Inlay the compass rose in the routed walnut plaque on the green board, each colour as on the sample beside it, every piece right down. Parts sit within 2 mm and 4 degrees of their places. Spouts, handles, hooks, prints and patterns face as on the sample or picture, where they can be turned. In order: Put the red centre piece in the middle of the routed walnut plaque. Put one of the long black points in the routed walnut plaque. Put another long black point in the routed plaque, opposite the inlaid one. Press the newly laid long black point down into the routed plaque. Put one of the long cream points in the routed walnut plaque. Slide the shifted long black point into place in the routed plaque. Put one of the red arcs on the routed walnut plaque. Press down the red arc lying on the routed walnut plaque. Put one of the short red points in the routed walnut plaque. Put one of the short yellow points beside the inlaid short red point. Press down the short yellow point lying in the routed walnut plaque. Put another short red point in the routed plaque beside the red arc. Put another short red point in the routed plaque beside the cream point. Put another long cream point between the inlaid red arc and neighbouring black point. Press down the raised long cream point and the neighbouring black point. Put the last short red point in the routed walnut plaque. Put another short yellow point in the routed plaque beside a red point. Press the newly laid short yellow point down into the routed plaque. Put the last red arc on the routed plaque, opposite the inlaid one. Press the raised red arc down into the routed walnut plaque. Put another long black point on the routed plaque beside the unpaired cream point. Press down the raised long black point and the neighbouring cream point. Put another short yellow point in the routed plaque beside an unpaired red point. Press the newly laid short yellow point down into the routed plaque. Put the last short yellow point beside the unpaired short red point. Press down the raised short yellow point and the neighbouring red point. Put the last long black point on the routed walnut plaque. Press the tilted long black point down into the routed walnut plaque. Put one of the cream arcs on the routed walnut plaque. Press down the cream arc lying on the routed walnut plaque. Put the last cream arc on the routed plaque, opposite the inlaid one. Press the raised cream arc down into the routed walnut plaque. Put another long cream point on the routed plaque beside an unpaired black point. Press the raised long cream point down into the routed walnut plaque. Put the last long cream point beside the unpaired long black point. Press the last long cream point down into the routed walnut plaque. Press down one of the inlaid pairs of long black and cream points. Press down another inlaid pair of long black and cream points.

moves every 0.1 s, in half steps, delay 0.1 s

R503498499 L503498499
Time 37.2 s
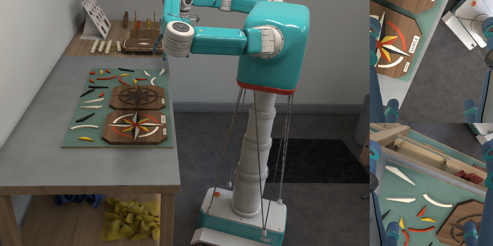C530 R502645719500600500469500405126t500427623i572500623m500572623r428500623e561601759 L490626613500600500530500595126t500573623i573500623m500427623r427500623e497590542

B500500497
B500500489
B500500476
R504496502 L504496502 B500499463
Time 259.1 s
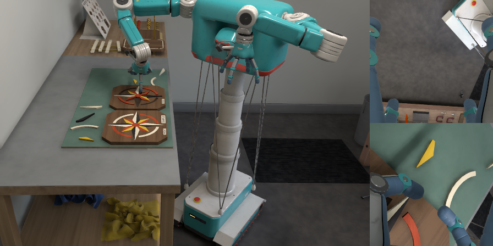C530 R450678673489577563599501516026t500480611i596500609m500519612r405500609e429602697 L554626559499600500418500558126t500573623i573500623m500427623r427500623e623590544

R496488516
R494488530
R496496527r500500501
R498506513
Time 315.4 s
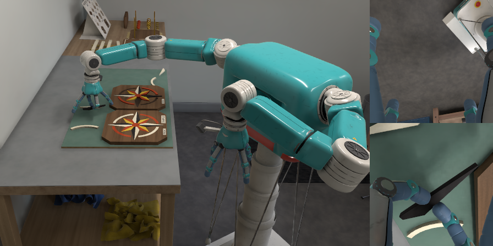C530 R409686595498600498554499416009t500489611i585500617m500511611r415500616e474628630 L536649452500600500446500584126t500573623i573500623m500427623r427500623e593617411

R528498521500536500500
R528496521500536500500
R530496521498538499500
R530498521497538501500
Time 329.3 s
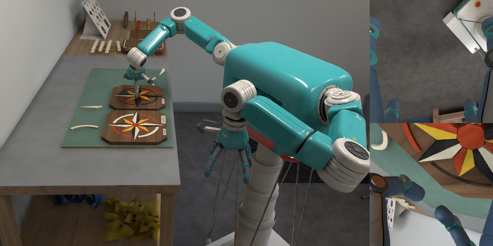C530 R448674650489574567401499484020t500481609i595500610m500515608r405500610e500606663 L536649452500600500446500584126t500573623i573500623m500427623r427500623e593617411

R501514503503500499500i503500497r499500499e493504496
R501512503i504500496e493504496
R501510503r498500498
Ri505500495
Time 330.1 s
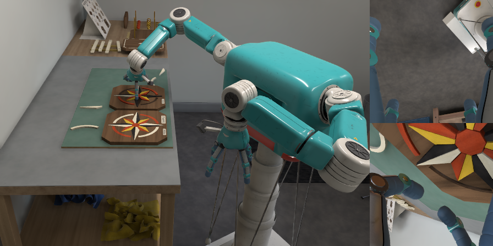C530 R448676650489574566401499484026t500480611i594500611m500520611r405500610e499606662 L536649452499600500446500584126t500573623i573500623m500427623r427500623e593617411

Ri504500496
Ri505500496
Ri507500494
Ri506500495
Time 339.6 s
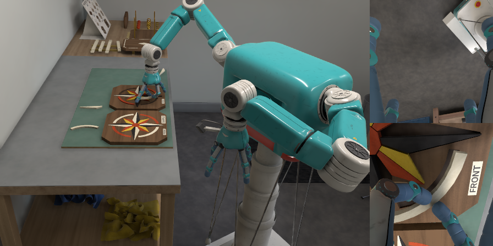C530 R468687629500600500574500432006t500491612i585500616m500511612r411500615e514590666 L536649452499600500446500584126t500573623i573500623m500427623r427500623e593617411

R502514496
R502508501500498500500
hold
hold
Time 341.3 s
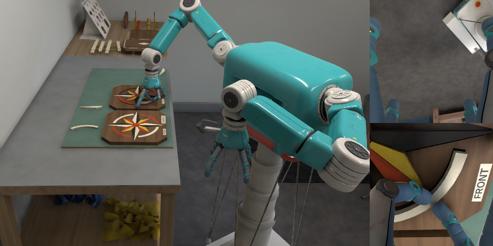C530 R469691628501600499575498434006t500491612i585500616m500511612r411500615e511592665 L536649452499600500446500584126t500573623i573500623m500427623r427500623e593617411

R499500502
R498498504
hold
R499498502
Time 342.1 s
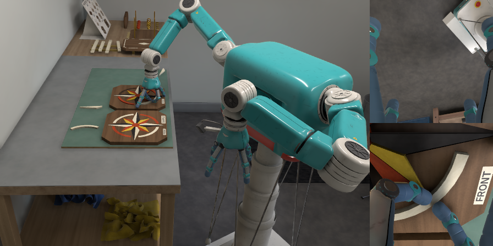C530 R468692628501600499575498434006t500491611i585500616m500511611r411500615e510593665 L536649452499600500446500584126t500573623i573500623m500427623r427500623e593617411

hold
Rt500501500m500497499r499500499
Rt500500501m500500501r499500500
R500496500t500498500m500502500
R500488500t500496500m500503500
R507480508504500496500t500495500m500505500r499500500
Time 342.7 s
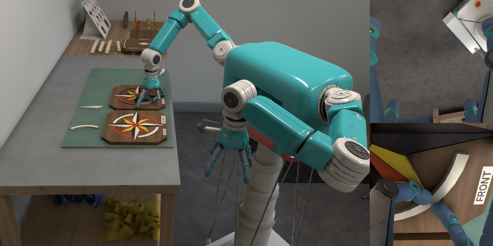C530 R468692628501600499575498434008t500490611i585500616m500512612r412500615e510593665 L536649452499600500446500584126t500573623i573500623m500427623r427500623e593617411

R521472521513500487500t500491500i505500497m500508500r497500498
R528470530521498481500i507500495r495500496
R530470530526498479500i509500494
R528472530527500478500i507500495m500502500
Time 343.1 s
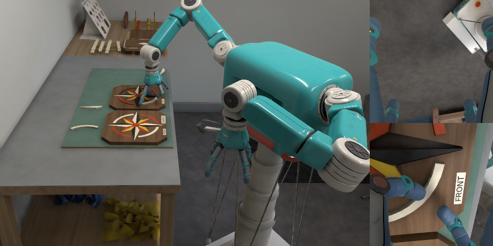C530 R473686633511599511575499434024t500482611i590500614m500519611r409500613e512591665 L536649452499600500446500584126t500573623i573500623m500427623r427500623e593617411

R525472526527500478500i505500496r497500497
R521472524527500478500r497500497
R519474521527500478500r497500497
R516476517527500478500i502500498r496500496
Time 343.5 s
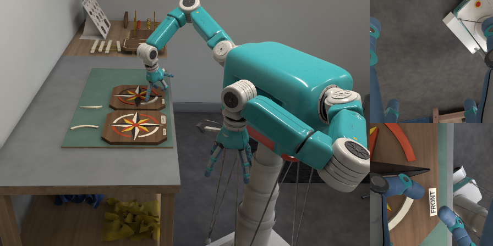C530 R478680639527591531575500434026t500480611i595500610m500520611r408500612e510593665 L536649452499600500446500584126t500573623i573500623m500427623r427500623e593617411

R513474513527500478500
R509478509524500479500
R503488504523500480500
R500496500516500486500
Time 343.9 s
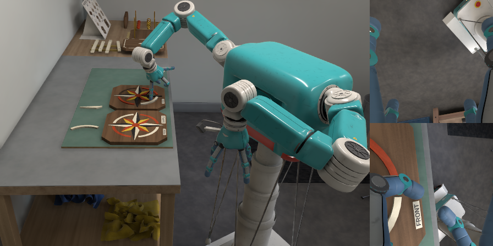C530 R481676642541578547575500434026t500480611i594500610m500520611r408500612e504599664 L536649452499600500446500584126t500573623i573500623m500427623r427500623e593617411

R500504500
R504508502503500499500
R505512503503500499500
R504516504502500496500r495500496
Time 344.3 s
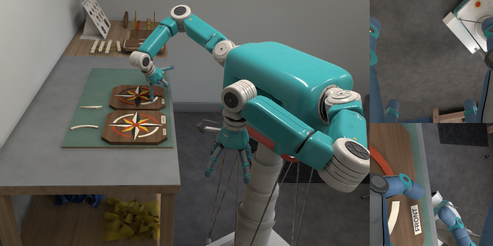C530 R481676642544574551575501434026t500480611i595500610m500520611r407500612e500603662 L536649452499600500446500584126t500573623i573500623m500427623r427500623e593617411

R504522504503500495500
R506524505505498494500r495500495
Rr494500494
hold
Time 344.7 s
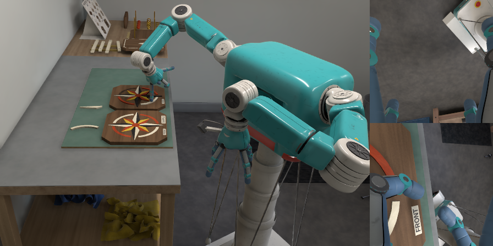C530 R481677642542575551575502434026t500480611i595500610m500520611r408500612e500603662 L536649452499600500446499584126t500573623i573500623m500427623r427500623e593617411

R504522504508500488500r493500493
hold
Rr492500492
Rr492500491
Rr492500491
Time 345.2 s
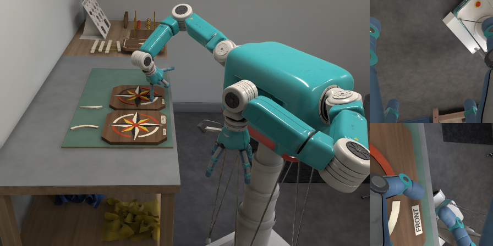C530 R481677642542576550575502434026t500480611i595500610m500520611r408500612e501602663 L536649452499600500446499584126t500573623i573500623m500427623r427500623e593617411

Rr491500490
Rr491500490
Rr491500489
Rr491500489
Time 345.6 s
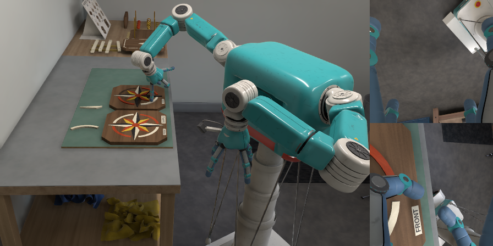C530 R481677642542576550575502434026t500480611i595500610m500520611r407500612e501602663 L536649452499600500446499584126t500573623i573500623m500427623r427500623e593617411

Rr491500488
Rr490500488
R501520503r489500487
R500510500507500490500r489500486
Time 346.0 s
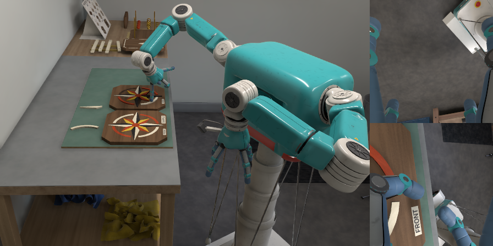C530 R481677642542576550575502434026t500480611i595500610m500520611r407500611e501602663 L536649452499600500446499584126t500573623i573500623m500427623r427500623e593617411

R497496496504500493500r488500485
R497492496495500502500r488500484
R500490500484500514500t500503500i501500499m500497500r495500493
R501492498476500521500t500505500m500495500r503500503
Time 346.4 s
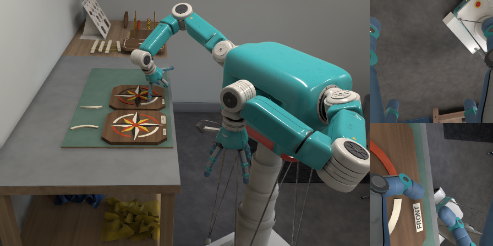C530 R480677642540579546575500434026t500481611i595500610m500520611r398500602e502601663 L535649452500600500446500584126t500573623i573500623m500427623r427500623e593617411

R493494492473502522500t500505500m500495500r506500506
R476504481473506522500t500501499m500497498r505500505
R461516467474508525500t500506495i499500500m500489493r503500503
R447524453474510525500t500501499i502500498m500497499r499500499
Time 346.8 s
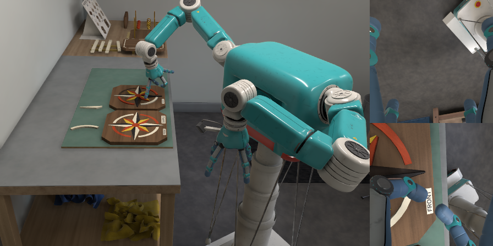C530 R477677638526592528573500432017t500485611i595500610m500515611r405500610e510592665 L536649452499600500446500584126t500573623i573500623m500427623r427500623e593617411

R436526445475512523500t500505497i500500499m500492495r500500499
R431526441477514524500t500498503i504500497m500503504r498500498
R429524440479514525500t500499502i502500498r497500497
R430520438482512522500i502500498m500505504r497500497
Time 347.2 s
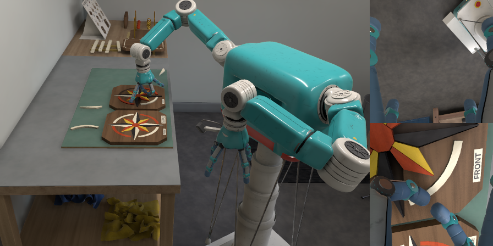C530 R462684625510599509566499425008t500488609i593500612m500510609r407500611e505597664 L536649452499600500446500584126t500573623i573500623m500427623r427500623e593617411

R430514438487512516500i503500497r497500497
R428506437493514510500i502500498r497500497e449546472
R428500437498514504500i502500498e442546460
R428498437499512502500e441548453
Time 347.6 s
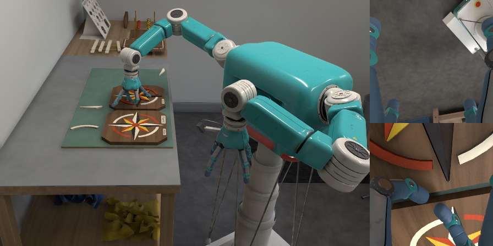C530 R446686611501600500559499419013t500487611i592500612m500514611r407500611e496607660 L536649452499600500446500584126t500573623i573500623m500427623r427500623e593617411

R428498437500512500500i502500498e441548444
R428498437500512500500e445542436
R428498437502512501500
R428496437501514503500i504500497
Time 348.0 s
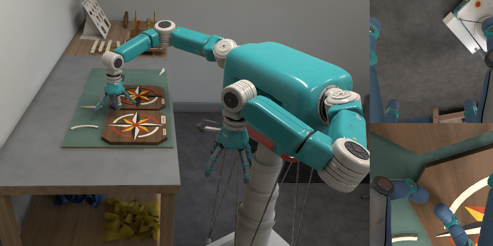C530 R430687597501600499551499414014t500487611i590500614m500514611r407500611e483617647 L536649452499600500446500584126t500573623i573500623m500427623r427500623e593617411

R428496437499514502500
R430498438499512502500
R428498437501512503500i503500497
R434502445501512503500i503500497
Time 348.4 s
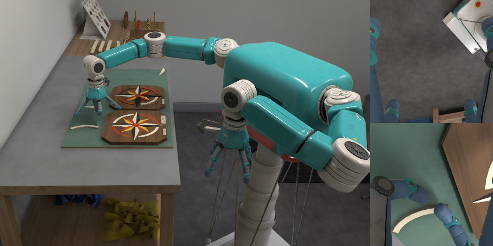C530 R414687582501600499542499409014t500487611i593500611m500514611r407500611e473624628 L536649452499600500446500584126t500573623i573500623m500427623r427500623e593617411

R443508453499510502500i503500497
R456514467500508500500i502500498
R470520476502506501500
R482520487501504503500
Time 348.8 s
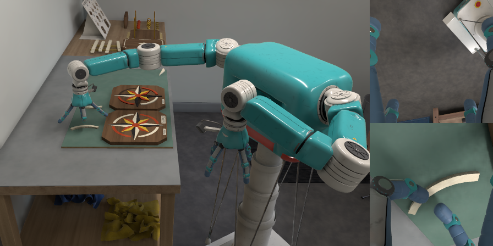C530 R403690572502600499536498407014t500487611i592500612m500514611r407500611e469628603 L536649452499600500446500584126t500573623i573500623m500427623r427500623e593617411

R491516496i504500496
R496508500
hold
hold
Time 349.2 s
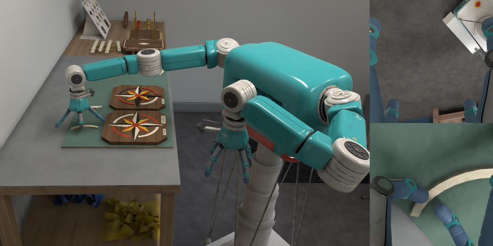C530 R401693570501600499534499406014t500487611i592500612m500514611r407500611e470630591 L536649452499600500446500584126t500573623i573500623m500427623r427500623e593617411

hold
hold
hold
hold
R503496504
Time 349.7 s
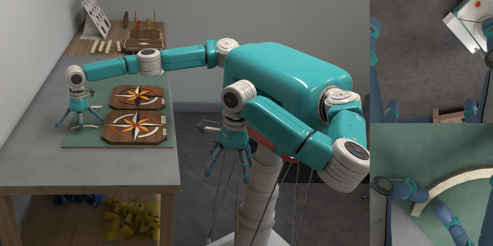C530 R401693570501600499534499406014t500487611i592500612m500514611r407500611e470630591 L536649452500600500446500584126t500573623i573500623m500427623r427500623e593617411

hold
hold
hold
R503506499
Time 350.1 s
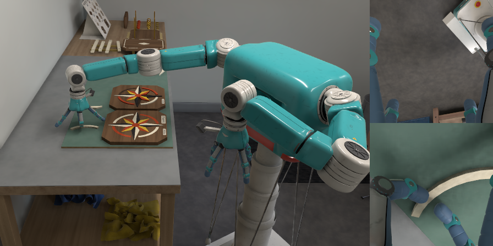C530 R401693571501600499534499406014t500487611i592500612m500514611r407500611e469630592 L536649452500600500446500584126t500573623i573500623m500427623r427500623e593617411

R503514499500502500500
R502514501
R502508501
R502508501i503500497
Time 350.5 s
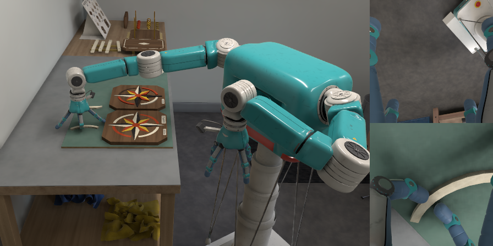C530 R401695571501600499534499406014t500487611i594500611m500514611r407500611e470632590 L536649452500600500446500584126t500573623i573500623m500427623r427500623e593617411

Ri503500497
R500504500i503500497
Rt500504501m500495500
Ri502500499
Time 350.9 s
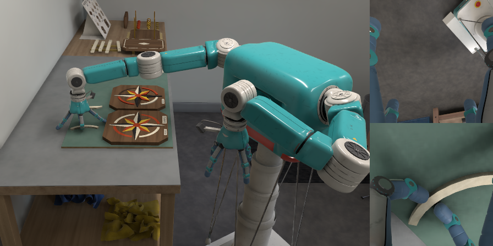C530 R402696571502600500534499406013t500487611i595500609m500514611r407500611e470632588 L536649452500600500446500584126t500573623i573500623m500427623r427500623e593617411

Rt500505500m500494499
Rt500505499m500494499
Rt500502498i499500501m500497498r497500497
Rt500503497i496500504m500495496r499500499
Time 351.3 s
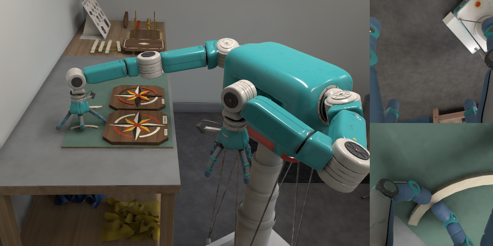C530 R401696571502600499534499406006t500491612i597500608m500510612r407500611e470632589 L536649452499600500446500584126t500573623i573500623m500427623r427500623e593617411

Ri495500504r501500501
Ri494500505r501500501
Rr501500501
hold
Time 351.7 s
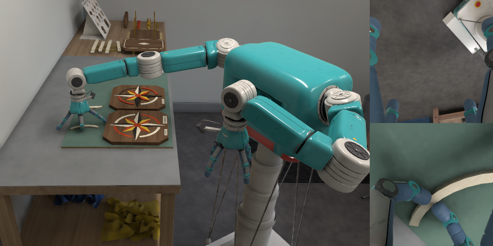C530 R401696571502600499533499406006t500490611i597500608m500510612r409500613e470632589 L536649452499600500446500584126t500573623i573500623m500427623r427500623e593617411

hold
R498490499
R497480501
R502470510499498502500t500502498i495500504m500496497
R508462520499496502500i495500504
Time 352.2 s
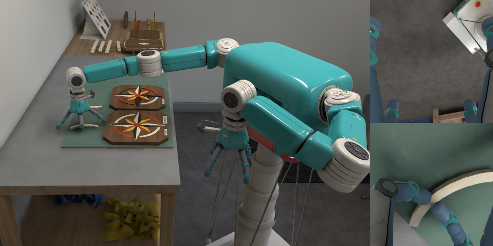C530 R401694571501600500534499406006t500490611i593500611m500510612r409500613e470631591 L536649452500600500446500584126t500573623i573500623m500427623r427500623e593617411

R516462539499492502500i495500504
R525470557500488500500t500502499i496500503e504476600
R531480576500484500500
R538492590500480500500
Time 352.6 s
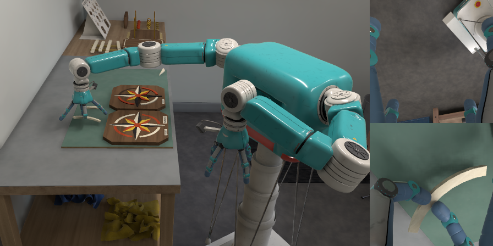C530 R404687579500600500539500408006t500490611i588500615m500510611r409500613e469627610 L536649452500600500446500584126t500573623i573500623m500427623r427500623e593617411

R539496596499480497500
R538496593499480497500
R538496593500480500500
R538498595500480500500
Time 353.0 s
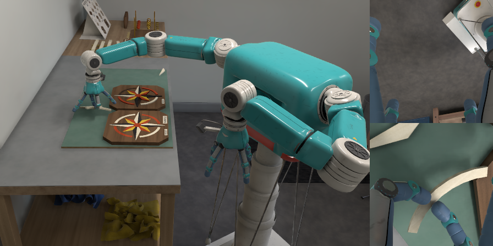C530 R412686599501600500552500415006t500490611i587500616m500510611r409500613e475623633 L536649452500600500446500584126t500573623i573500623m500427623r427500623e593617411

R538498598498480499500
R538498595498480499500
R538496595500480500500
R538498595501480498500
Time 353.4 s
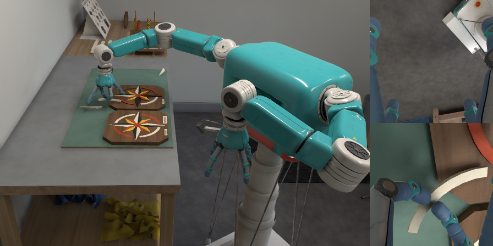C530 R420686621501600499565499424006t500490611i587500616m500510611r409500613e484618649 L536649452500600500446500584126t500573623i573500623m500427623r427500623e593617411

R537498597501480498500
R538498595500480500500
R534496584500482500500
R529498572500486500500
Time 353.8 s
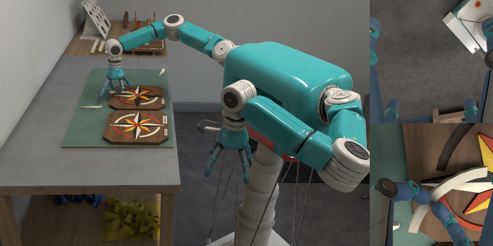C530 R427687642501600500576499435006t500490611i587500616m500510611r409500613e494612659 L536649452500600500446500584126t500573623i573500623m500427623r427500623e593617411

R521504555500490500500
R516510539500492500500
R509514522
R505514512
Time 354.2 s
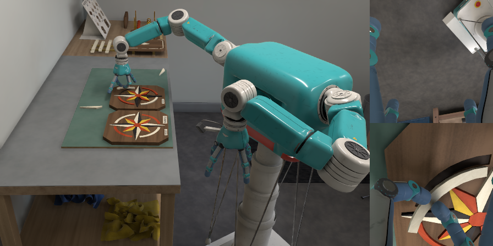C530 R432688654501600500582499442006t500490611i587500616m500510611r409500613e499608662 L536649452500600500446500584126t500573623i573500623m500427623r427500623e593617411

R503508504
hold
Rt500503498m500497499
hold
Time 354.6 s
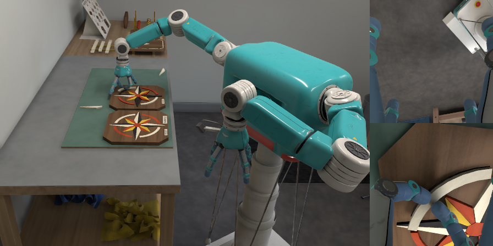C530 R433690656501600500582499442006t500490612i587500616m500510611r409500613e499608662 L536649452499600500446500584126t500573623i573500623m500427623r427500623e593617411

R500498500500498500500
hold
hold
hold
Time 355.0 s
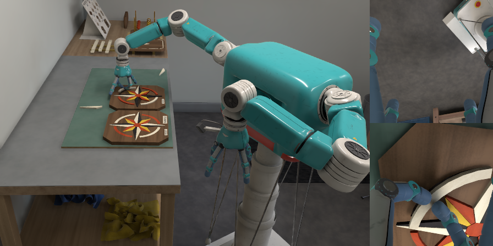C530 R433690656501600500582499443006t500490611i587500616m500510612r409500613e498608662 L536649452499600500446500584126t500573623i573500623m500427623r427500623e593617411

hold
hold
hold
hold
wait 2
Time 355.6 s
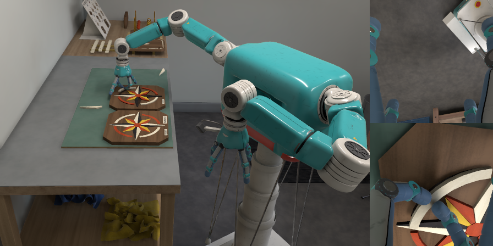C530 R433690656501600500582499443006t500490611i587500616m500510612r409500613e498608662 L536649452499600500446500584126t500573623i573500623m500427623r427500623e593617411

hold
hold
R500502500501500503500
R499506502
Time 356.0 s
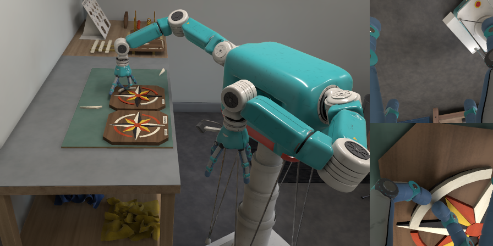C530 R432690655501600500582500443006t500491611i587500616m500510612r409500613e498608662 L536649452499600500446500584126t500573623i573500623m500427623r427500623e593617411

R499504502499500502500
R501502503
R503500499m500496497
hold
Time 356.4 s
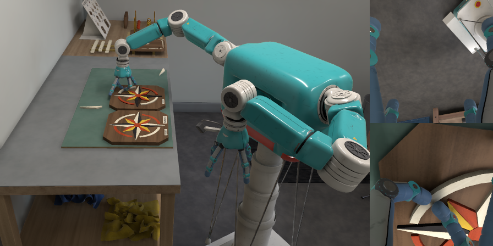C530 R432691656499600500582501443006t500491611i587500616m500510612r409500613e498609662 L536649452499600500446500584126t500573623i573500623m500427623r427500623e593617411

R503500499
hold
R503500499
R502502501
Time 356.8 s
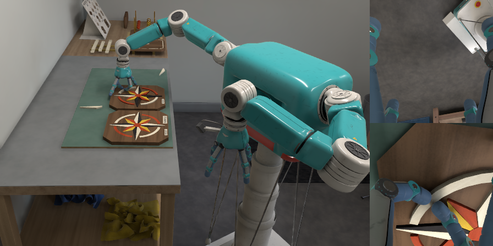C530 R432692655499600500582501443006t500490611i587500616m500510611r409500613e499609663 L536649452499600500446500584126t500573623i573500623m500427623r427500623e593617411

hold
hold
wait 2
Rt500501499m500498498
Rt500501500m500499500
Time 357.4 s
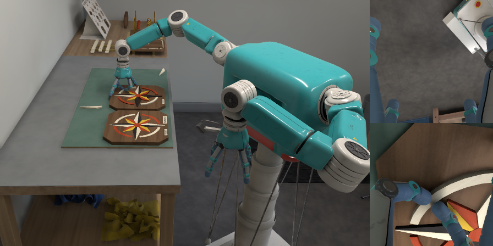C530 R432692655499600500582500443006t500490611i587500616m500510612r409500613e498609663 L536649452499600500446500584126t500573623i573500623m500427623r427500623e593617411

R502496501t500498500m500501500
R502488501t500497500m500503500
R507478508504500497500t500495500m500505500
R518472522514500489500t500491500i505500497m500509500r497500498
